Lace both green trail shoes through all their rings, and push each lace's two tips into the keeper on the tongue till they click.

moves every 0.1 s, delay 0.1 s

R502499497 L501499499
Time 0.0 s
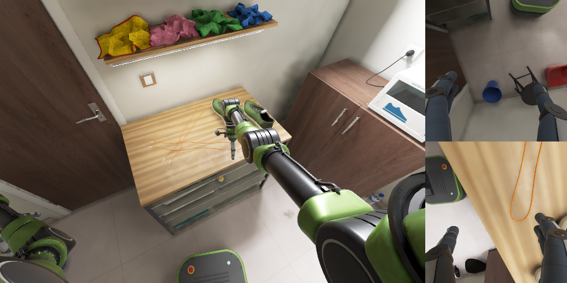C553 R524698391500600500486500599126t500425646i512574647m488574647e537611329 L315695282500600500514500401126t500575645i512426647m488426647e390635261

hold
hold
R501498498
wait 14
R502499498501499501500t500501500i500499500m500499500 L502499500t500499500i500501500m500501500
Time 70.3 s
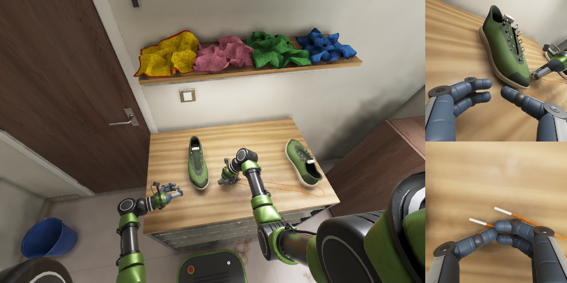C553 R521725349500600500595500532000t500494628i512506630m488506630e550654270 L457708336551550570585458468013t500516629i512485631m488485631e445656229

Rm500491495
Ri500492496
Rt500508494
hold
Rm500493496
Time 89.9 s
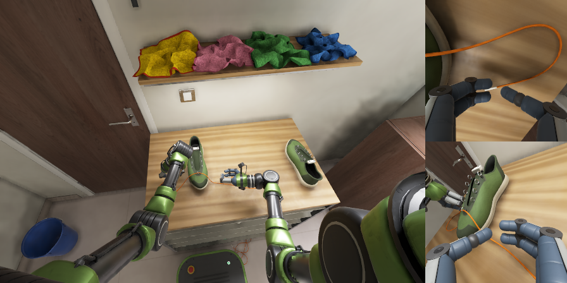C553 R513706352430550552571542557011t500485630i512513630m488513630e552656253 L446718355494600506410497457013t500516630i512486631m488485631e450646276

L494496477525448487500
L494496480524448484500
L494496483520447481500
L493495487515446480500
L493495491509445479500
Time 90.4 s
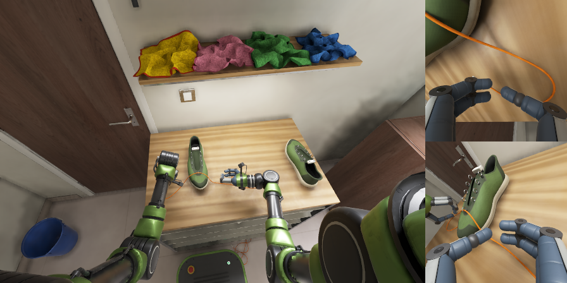C553 R513706353430550552571541557011t500485630i512513630m488513630e552656254 L445716348498594534464531412013t500516630i512486631m488485631e445653259

L493495494504444478500
L493496497498444478500
L492495500493445478500
L491495503487446479500
L491495506482447481500
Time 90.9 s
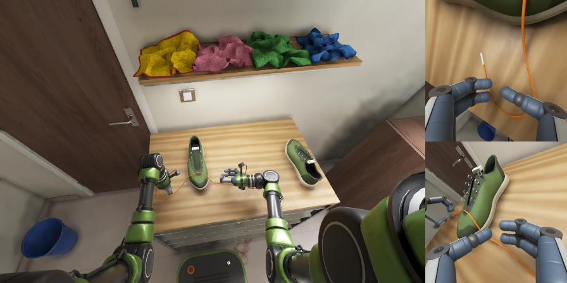C553 R513706353430550552571541557011t500485630i512513630m488513630e552656254 L442715346498594534545531417013t500516630i512486631m488485631e442654255

L491495510478447483500
L491495514476447487500
L491495515479448491500
L492495515485450496500
L493496512492456499500
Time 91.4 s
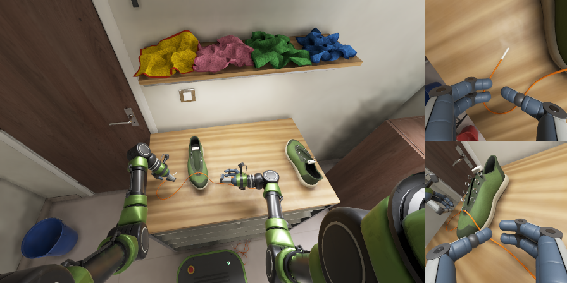C553 R513706353430550552571541557011t500485630i512513630m488513630e553656253 L438713350502600505594500467013t500516630i512486631m488485631e437650268

L495496510496465501500
L497497506499476502500
hold
L499499501500494501500
hold
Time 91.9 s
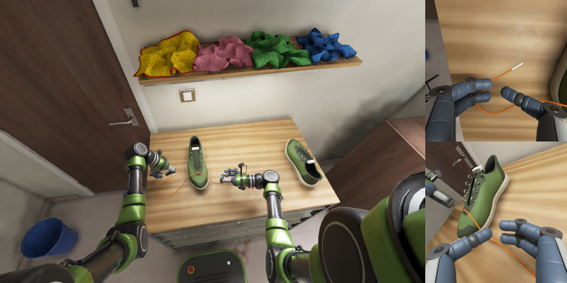C553 R513706353430550552571541557011t500485630i512513630m488513630e552656253 L436712354500600500600500507013t500516630i512486631m488485631e436649269

hold
L500499499
L501500499t500499500i500501500m500501500
L505507500501495500500t500497498i500502499m500502499
L510515502501490500500t500498500i500502500m500503500
L514523503500486500500t500497499i500503499m500503499
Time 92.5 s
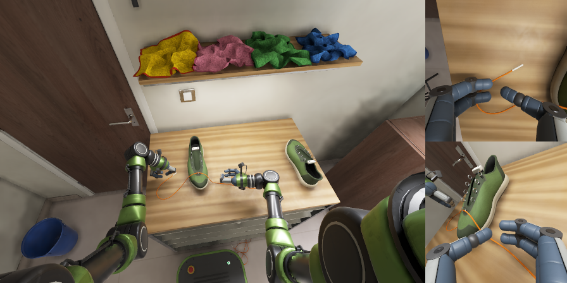C553 R513706353430550552571541557011t500485630i512513630m488513630e552656253 L437713354500600500600500509011t500515629i512487631m488486631e436650268

L515525503500485500500t500501500i500501500m500501500
L512523502500488500500t500500501
L507519501
L503515500
L501512499
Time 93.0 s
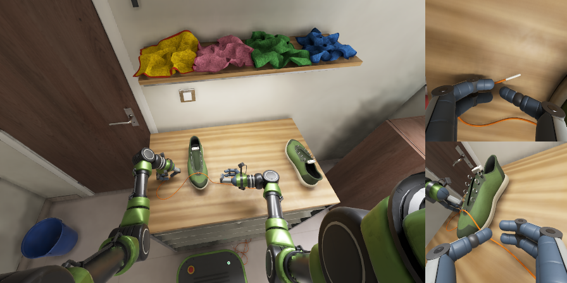C553 R513706353430550552571541557011t500485630i512513630m488513630e552656253 L441722356500600500597501526008t500513630i512488630m488488630e438650267

L500507499
hold
hold
hold
Lt500496500i500504500m500504500
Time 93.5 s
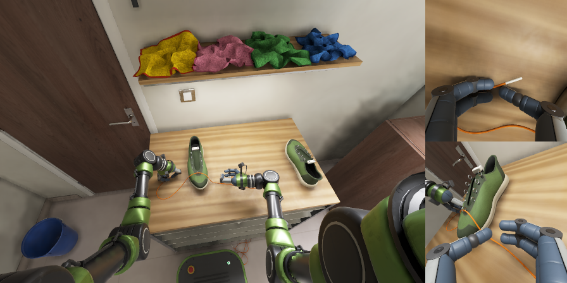C553 R513706353430550552571541557011t500485630i512513630m488513630e552656254 L441725356500600500596500527007t500513629i512488630m488488630e437650268

Lt500495500i500505500m500505500
Li500505500m500505500
Lt500496501i500505500m500505500
Lt500499499i500501499m500501499
Lt500495497i500504498m500504498
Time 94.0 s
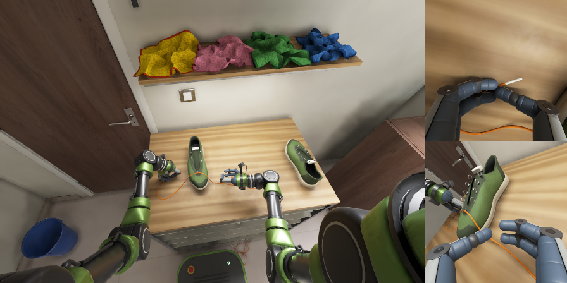C553 R513706353430550552571541557011t500485630i512513630m488513630e552656253 L442725356500600500596500527000t500506629i512494630m488494631e438650268

Lt500491494i500508496m500508496
Lt500489493i500509495m500509495
Lm500508495
Lt500491494i500508495m500507496
Lm500507496
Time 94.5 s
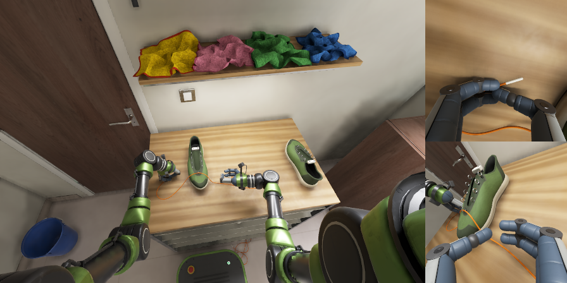C553 R513706353430550552571541557011t500485630i512513630m488513630e552656253 L441725356500600500596500527000t500503626i512496629m488498629e438650268

hold
Lt500491494
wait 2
L500495499i500509495
L500488499m500507496
L501478497501502499500
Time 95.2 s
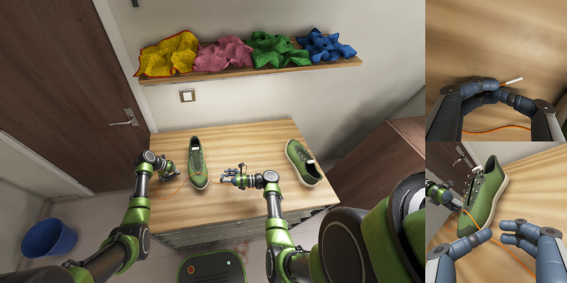C553 R513706353430550552571541557011t500485630i512513630m488513630e552656253 L441725356500600500596500527000t500502626i512496629m488498629e438650268

L502466495503504497500
L503450491505508495500
L506436488507511493500
L514429488510516491500
L526430490513521489500
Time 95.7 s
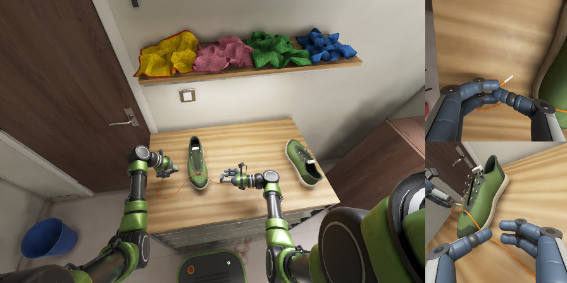C553 R513706353430550552571541557011t500485630i512513630m488513630e552656253 L443707354506600506598493518000t500503627i512497629m488498629e438652263

L544447496517526487500
L559467503520528486500
L564488509518523488500
L560500513513517491500
L549507513508509495500
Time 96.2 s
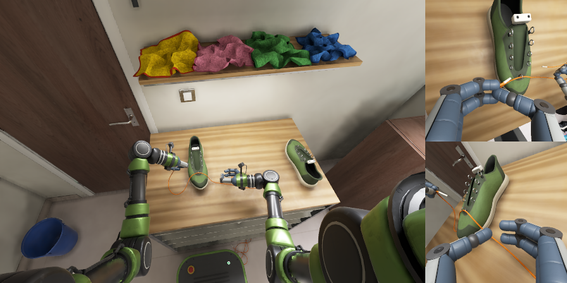C553 R513706353430550552571541557011t500485630i512513630m488513630e552656254 L463691355526594524596478482000t500503627i512497629m488498629e440653259

L538508512
L524506508
L512503504
hold
hold
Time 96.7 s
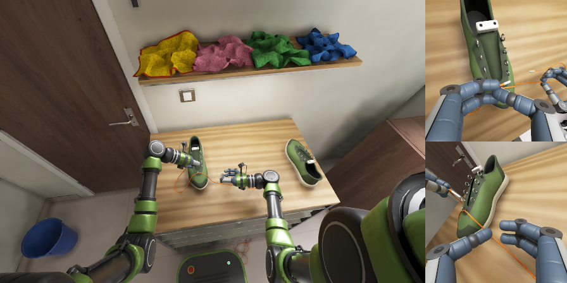C553 R513706353430550552571541557011t500485630i512513630m488513630e552656253 L475693359531591527594476475000t500503627i512497629m488498629e442652262

hold
hold
hold
hold
hold
L500504502500496500500
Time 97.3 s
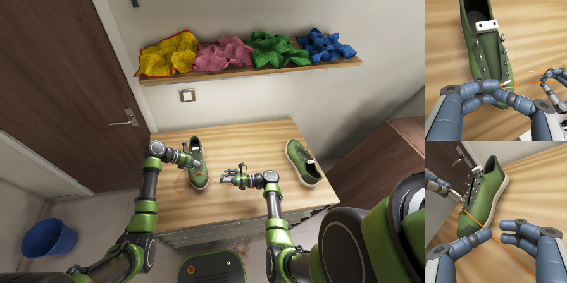C553 R513706353430550552571541557011t500485630i512513630m488513630e552656253 L475693359531591527594476475000t500503627i512497629m488498629e442652262

L499509504500491500500
L501513504500491500500
L502513503500493500500
L502509502500496500500
hold
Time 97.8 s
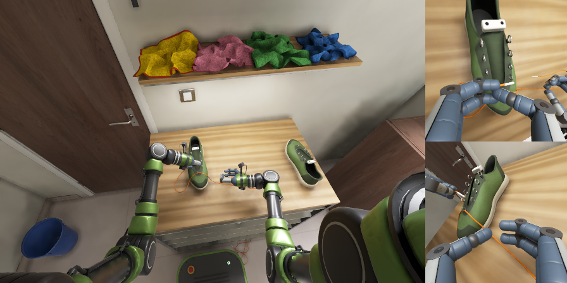C553 R513706353430550552571541557011t500485630i512513630m488513630e552656253 L475697360528591529596476483000t500503627i512497629m488498629e443652261

hold
hold
hold
hold
hold
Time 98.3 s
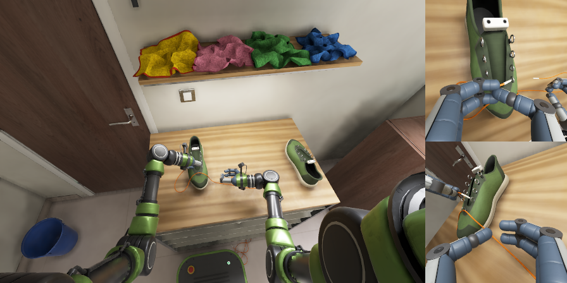C553 R513706353430550552571541557011t500485630i512513630m488513630e552656253 L476698361528592529596476485000t500503627i512497629m488498629e443652260

L501499499
hold
hold
hold
L502501499
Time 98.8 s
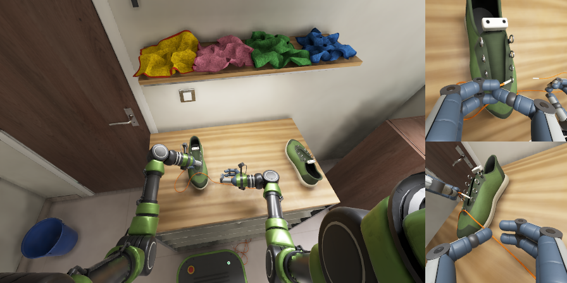C553 R513706353430550552571541557011t500485630i512513630m488513630e552656253 L476698361528592529596476485000t500503627i512497629m488498629e443652260

L504503499
L506504499
L507504499
hold
hold
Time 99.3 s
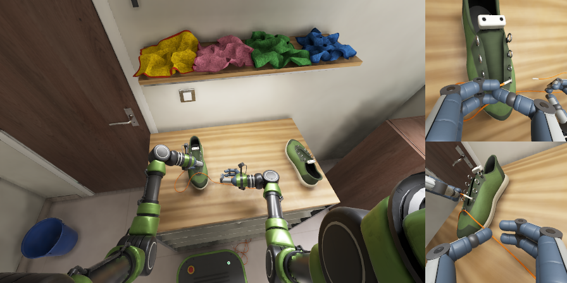C553 R513706353430550552571541557011t500485630i512513630m488513630e552656253 L478699361528592529596476485000t500503627i512497629m488498629e443652261

hold
hold
L501501499500500501500
L502502499500500503500
L502502499499500506500
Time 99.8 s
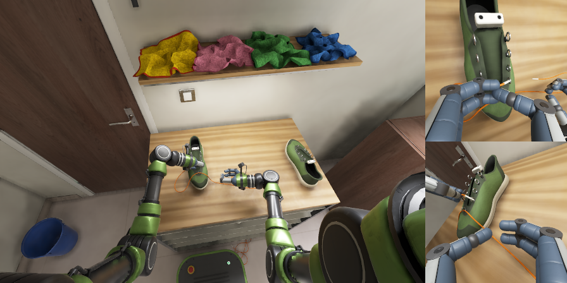C553 R513706353430550552571541557011t500485630i512513630m488513630e552656253 L478700361527592529596476485000t500503627i512497629m488498629e443652261

L502502499498500507500
L501501499498500508500
L501501499498500508500
L501501499498499509500
L501501499498499509500
